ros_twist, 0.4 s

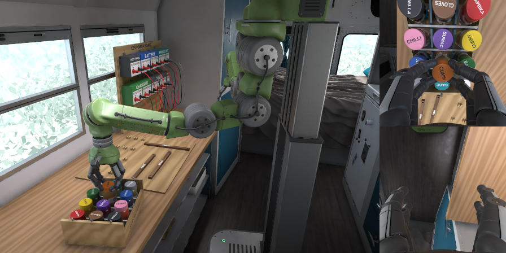R 150 -594 170, 0 0 -100, 100 2 0, 126, tips 18 -74 147, 18 74 147, -18 74 147, -18 -74 147. L 545 335 122, 0 0 -100, 100 6 0, 18, tips 19 17 146, 18 -17 146, -18 -17 146, -18 16 146. Base. Camera 169 1059 634, 13 -92 -37, -99 -14 0

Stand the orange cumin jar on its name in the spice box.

right_twist: {linear: {x: 0.000, y: 0.000, z: 0.000}, angular: {x: 0.00, y: 0.00, z: 0.00}}
right_gripper: {position: 0.126}
right_thumb: {thumb_x: 0.000, thumb_y: 0.000, thumb_z: 0.000}
right_index: {index_x: 0.000, index_y: 0.000, index_z: 0.000}
right_middle: {middle_x: 0.000, middle_y: 0.000, middle_z: 0.000}
right_ring: {ring_x: 0.000, ring_y: 0.000, ring_z: 0.000}
left_twist: {linear: {x: 0.000, y: 0.001, z: -0.070}, angular: {x: 0.00, y: 0.00, z: 0.00}}
left_gripper: {position: 0.003}
left_thumb: {thumb_x: 0.000, thumb_y: 0.000, thumb_z: 0.000}
left_index: {index_x: 0.000, index_y: 0.000, index_z: 0.000}
left_middle: {middle_x: 0.000, middle_y: 0.000, middle_z: 0.000}
left_ring: {ring_x: 0.000, ring_y: 0.000, ring_z: 0.000}
cmd_vel: {linear: {x: 0.000, y: 0.000}, angular: {z: 0.000}}
